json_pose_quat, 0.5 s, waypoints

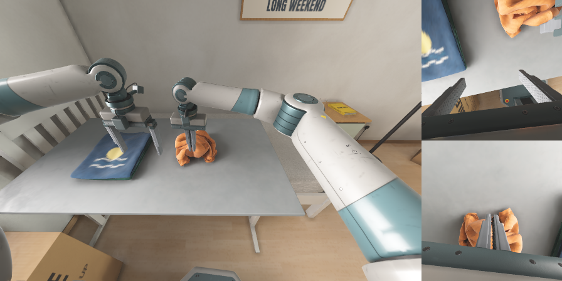R 587 136 136, 1 0 -100, 0 100 0, 5. L 489 300 205, 0 0 -100, 0 -100 0, 128. Base. Camera 140 11 570, 76 7 -65, 9 -100 0
{"right": {"position": [0.587, 0.136, 0.136], "rotation": [0.005, 0.001, 1.000, 0.002], "gripper": 0.005}, "left": {"position": [0.489, 0.300, 0.205], "rotation": [0.001, 1.000, 0.000, -0.001], "gripper": 0.128}, "base": [0.000, 0.000, 0.000]}

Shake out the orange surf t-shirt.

{"right": {"position": [0.599, 0.108, 0.249], "rotation": [0.063, 0.000, 0.998, 0.000], "gripper": 0.003}, "left": {"rotation": [0.000, 1.000, 0.000, -0.001]}}
